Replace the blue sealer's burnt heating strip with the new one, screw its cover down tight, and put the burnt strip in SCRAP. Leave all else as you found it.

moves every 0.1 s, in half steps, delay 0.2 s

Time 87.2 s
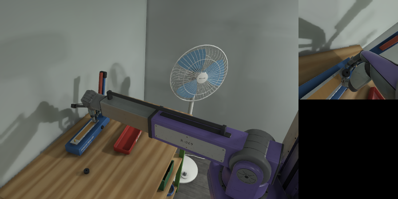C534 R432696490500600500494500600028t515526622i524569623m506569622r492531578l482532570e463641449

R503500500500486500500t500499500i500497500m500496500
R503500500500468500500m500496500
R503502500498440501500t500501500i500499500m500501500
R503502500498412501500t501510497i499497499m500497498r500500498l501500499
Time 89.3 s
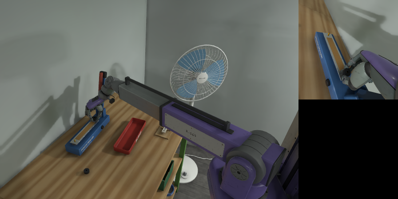C534 R432696490500600500403500475019t516531622i524564623m506564622r492528565l483531557e480641482

R502500499500528500500m500501499
R502500499500554500500t500499499i500501500
R502502499500582500500t500498499i500502500m500502500
R502500499500602500500i500502500
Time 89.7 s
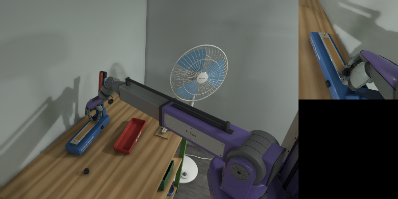C534 R432696491500600500401500489022t516529622i524566622m506566622r492528567l483531558e481641480

R503500497503614500500
R502498496503618500500t499498500i500501500m500502500r500500503l500500502
R500498497503618500500t499498500l499501509
R500498500503616500500t499498501r499502506l499500506
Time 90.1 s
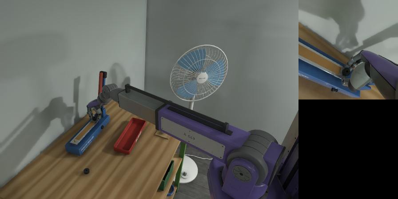C534 R432696490501600499418501558025t516527621i524568622m506568623r492528567l483531558e481641464

R500498500504592499500i500501501r499501504l500501505
R500498500504550499500r499501503l500501502
Rr500501503l500501502
Rr500501503l500501502
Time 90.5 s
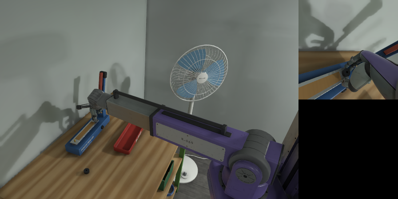C534 R432695490499600499475500597029t515525622i524569623m506569622r492529573l482531565e469641451

Rr500501503l500501502
Rt500502500i500496500r500501503l500501505
Rt500505500i500492499m500496500
R503500500500498500500t500505500l500500503
R503500500500496500500t500505500m500496500
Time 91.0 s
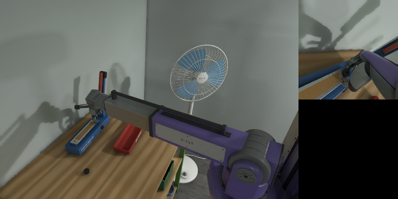C534 R432695490500600500477500597029t515525622i524569623m506569622r492531577l482532568e467641450

R503500500500492500500t500499500i499501500m500496500
R503500500500480500500t500501499m500498500
R503500500500460500500t501509497i499496499m500498499r500500498l501500499
R502502499500432500500t501519494i499491498m500495497r500499496l501499496
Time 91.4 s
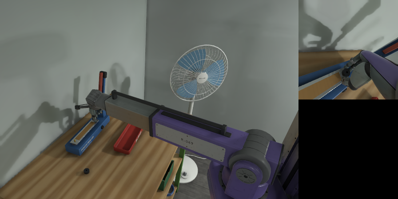C534 R432695490500600500475500597021t515528622i524564623m506565622r492531579l482532571e468641450

R502500499498412501500t502523491i498488497m500491496l502499496
R501500502498400501500t502521492i498488497r500499496l502499496
R501500502498398501500i498487497r500499496l502500496
R501500502498396501500r500499496l501499496
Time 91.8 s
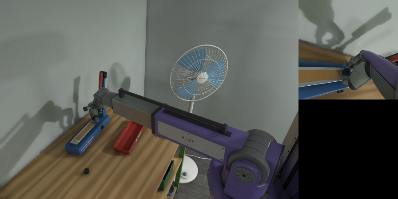C534 R432696490501600500437501578017t515532621i524565623m506563622r492531576l482531567e476641455

R503500500498396501500r500499496l501499496
R503500500500402503500r500499496l500499496
R502500499498410501500r500499496
R502498499498442501500r500499496l500500498
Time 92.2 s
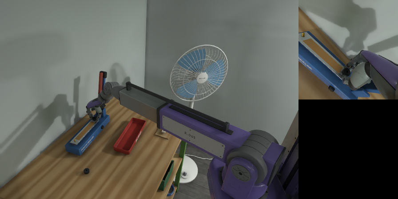C534 R432696490501600501402501518017t515532621i523564623m506563622r492529572l484530562e482641471

R502496499r500499496l500501498
Rt501517494i499489497m500494498r500500496
R503494497t501514495i499490497m500495498l500501498
Rt501517494i499489497m500493497r500500497
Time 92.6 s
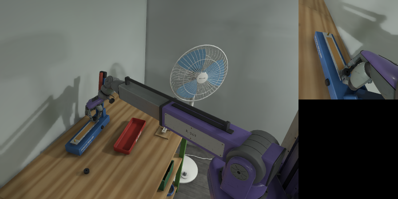C534 R432695491500600501403500475017t515532621i523564623m506563622r492528568l483530559e480641482

Rt502519493i498488497m500492497r500500497
Rt502520492i498487497m500491496
hold
hold
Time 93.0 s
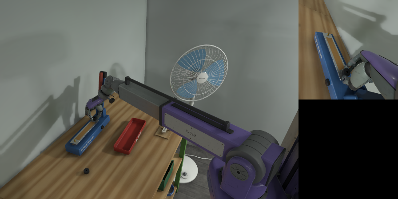C534 R432695491500600500403500476017t515532622i524564623m506563622r492528565l483531556e480641482

R502496499t501510497i499494499m500495499r500500499
R502498499t501500500i500501500m499500500r500500501
R502500499t500499500m500501500r500500501
R503502497i500501500r499500500
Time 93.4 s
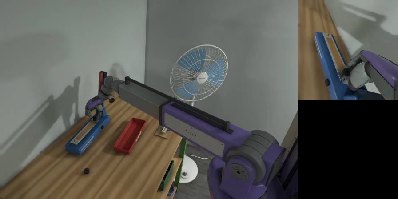C534 R432695491500600500403500476018t515531622i524565623m507564622r492528564l483531556e480641482

Rt500500499i500501500m500501500r500500499
Rt500499500i500501500m500501500
Rt500497500i500504500m500504500
Rt500497500i500503500
Rr500500501l500500502
Rr500500503l500500506
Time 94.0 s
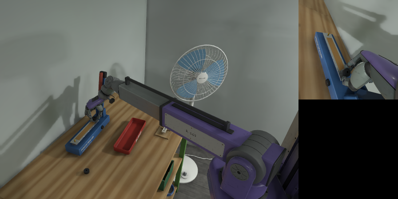C534 R432695490500600500403500476025t514528622i524568624m506567623r493528564l483531556e480641482

Rt501499500r499502509l500499507
Rr499501507l500500506
R501500502500504500500l500500506
R501500502500510500500r500501503l500500505
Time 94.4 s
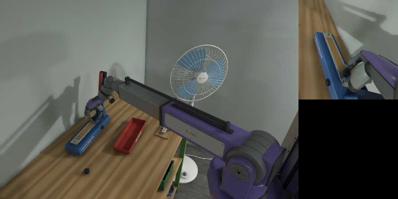C534 R432696490500600500403500476028t515526622i524569623m506569623r492529571l483530562e480641482

R502500499500520500500r500501503l500500504
R503500497500534500500r500501503
R503500497500556500500r499501502l500501502
R502500499500580500500r499501502l500501502
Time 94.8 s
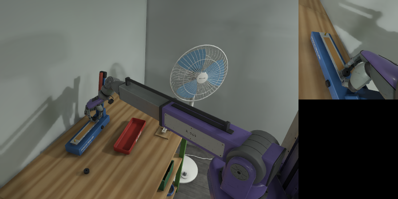C534 R432696490500600500401500486028t515526622i524569623m506569623r492530576l482530567e480641481

R502500499501598502500r500501501
R502500499501604502500l500501502
R500500497503604500500
R500498497503604500500
